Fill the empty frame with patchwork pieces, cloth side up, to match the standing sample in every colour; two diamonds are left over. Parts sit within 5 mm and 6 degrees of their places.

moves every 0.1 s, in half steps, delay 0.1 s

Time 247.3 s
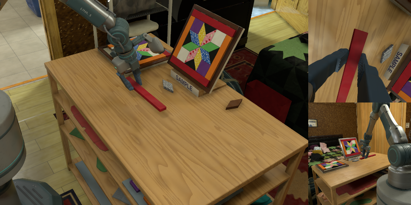C538 R485691530525595517577470556028e396570501

R451496617501500502500
R451496617
R452498619
R452498619503502500500
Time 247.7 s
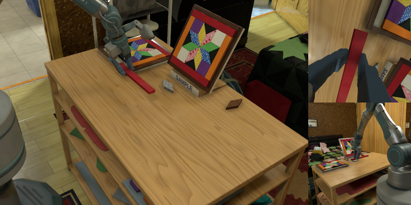C538 R475690555524596517578471556028e391569512

R452498619
R451498617
R451506617500500500500
R452512619500502500500
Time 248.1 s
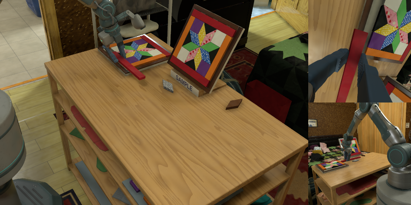C538 R465690580524595517578470554028e388572524

R452522619
R452526616
R456526605
R461522592
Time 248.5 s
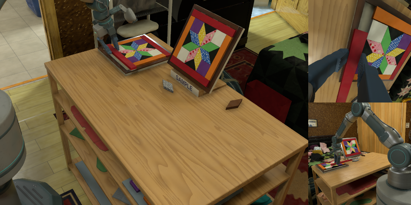C538 R456695605524596516579471554028e385579539

R473514563503500500500
R486506533
R495500510
hold
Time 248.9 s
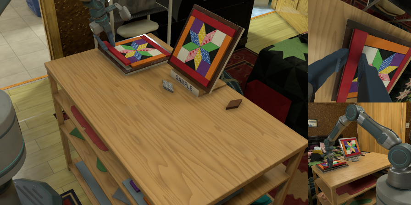C538 R450699620524596517579470553028e384584547

hold
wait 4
R500496497
hold
hold
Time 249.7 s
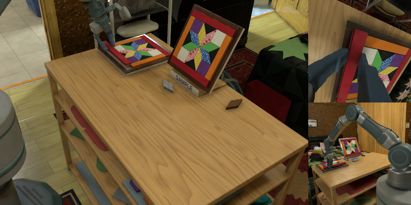C538 R450699620524595518579470553028e384584547

hold
R500498500
R502502499499500498500
R500506497
R500510497
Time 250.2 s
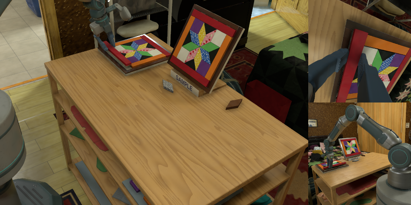C538 R450700620524595517579470554028e384585547

R499512498
R499514498
R502510499
R503506500
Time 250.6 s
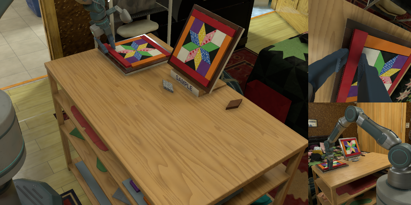C538 R450703620524595517579470554028e385586548

R504500502
R504498502
R503498500504500502500
hold
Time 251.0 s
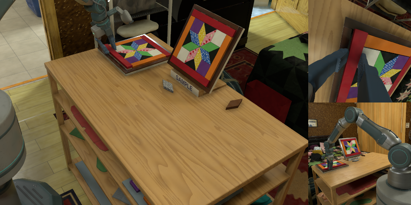C538 R451704621524595517579470553028e386587549

R500498497504500502500
R502498496
R502498493
R502498493
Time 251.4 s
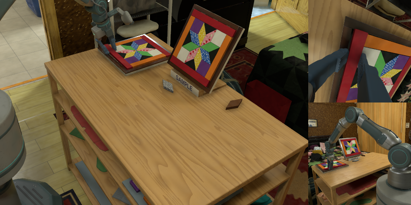C538 R452704620523595519580470553028e386587548

R503498495
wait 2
R502498496499500498500
hold
R502498496500500500510
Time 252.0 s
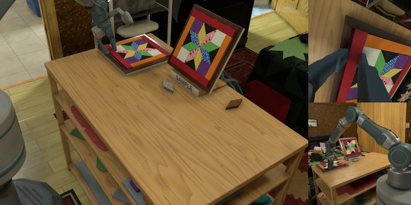C538 R452704620523595519579470553028e387587548

R502498496500500500506
hold
hold
hold
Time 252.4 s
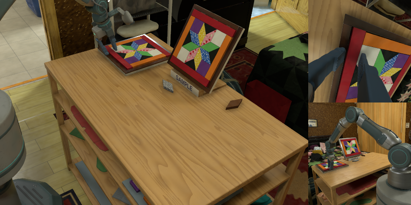C538 R452704619523595519580470553033e387587547

hold
R499492498
R499480498
R497452497
R492424494500500500526
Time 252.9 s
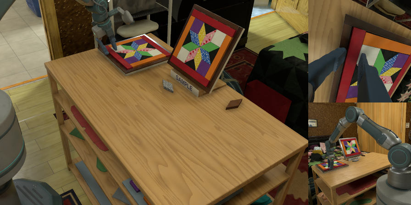C538 R452702619523595519580470553034e386586547

R479404479497500503500
R463402461494500505500
R443418435491502508500
R429440419489502512500
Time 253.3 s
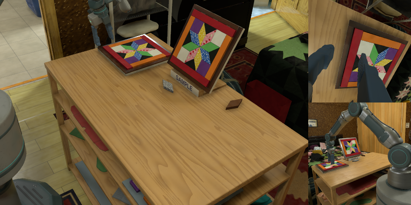C538 R448685615522596517580472553060e380576540

R425466417489500512500
R431486424489500512500
R451498447491500508500
R474500470494500505500
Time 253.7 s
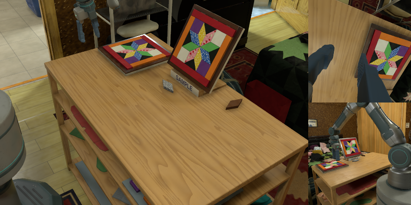C538 R434676599515598511582482554060e371565529

R488500486
hold
hold
hold
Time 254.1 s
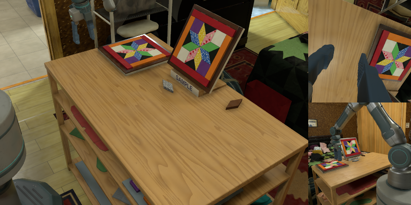C538 R430677595513599508582485555060e369563528

hold
hold
hold
hold
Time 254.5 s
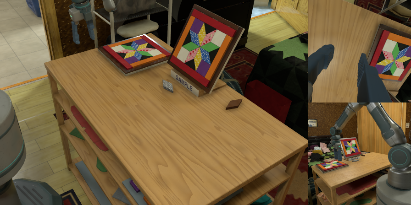C538 R430677595513599508582485555060e369563528

hold
hold
hold
hold
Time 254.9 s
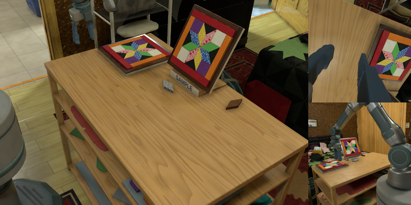C538 R430677595513599508582485555060e369563528

done
